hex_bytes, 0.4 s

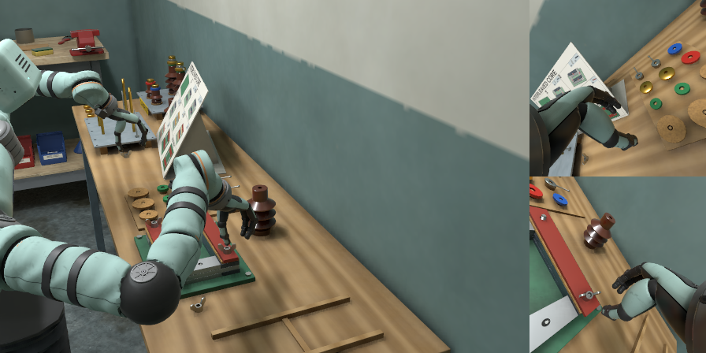R -70 588 1038, 1 100 0, 76 -1 65, 33, tips 12 17 105, 18 62 105, 4 62 106. L -378 542 1477, 0 100 0, -81 0 -59, 53, tips 13 -7 104, 17 -72 105, 3 -72 105. Base. Camera 1493, -1 40 92, 100 2 0

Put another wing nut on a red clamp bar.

7A168C7FC7FE80946E9748008008008008008008008008008048007FF80080080057D800800800800800800800800800800800800
